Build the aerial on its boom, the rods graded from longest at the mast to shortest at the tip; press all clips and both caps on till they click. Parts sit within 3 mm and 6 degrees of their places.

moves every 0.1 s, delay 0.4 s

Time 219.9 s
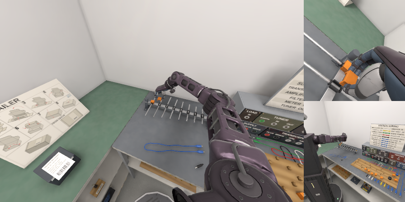C542 R514618386500600500407500537022t512522605i520557605m505557605r491536547l482535542e564571320 E472542

R500508499
R499507499
R499507498
R500507498
R500506498
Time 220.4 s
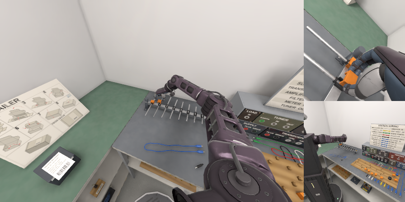C542 R514624386500600500407500536022t512522605i520557605m505557605r491536547l482535542e563574320 E472542

R500507499
hold
Ri500494499
hold
hold
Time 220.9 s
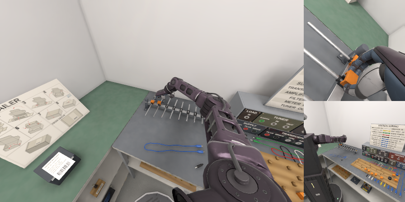C542 R514627386500600500407500536022t512523604i520557605m505557605r491536547l482535542e563576320 E472542

R500497498
R500490498
R500484499
R500481499
R498483499
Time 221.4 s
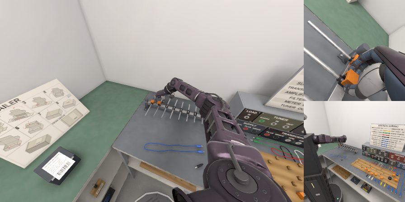C542 R514628386500600500407500536022t512523604i520557605m505558605r491536547l482535542e562576320 E472542

R497487500
R497494500
hold
R500499499
hold
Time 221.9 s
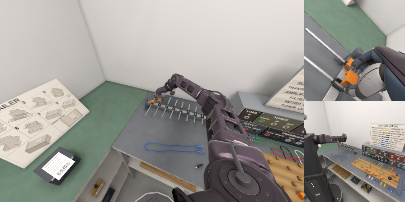C542 R514621386500600500407500536022t512522605i520557605m505557605r491536547l482535542e563573320 E472542

hold
hold
R499499498
hold
hold
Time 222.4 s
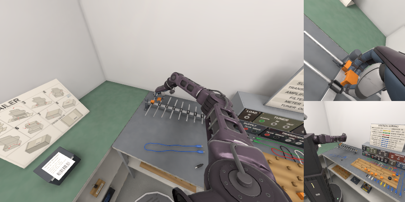C542 R513619386500600500407500536022t512522605i520557605m505557605r491536547l482535542e563572320 E472542

hold
R502503496500501500500
R503506494
R502507495500501500500
R501507498
R500507499
R499507499t502509498m500495499
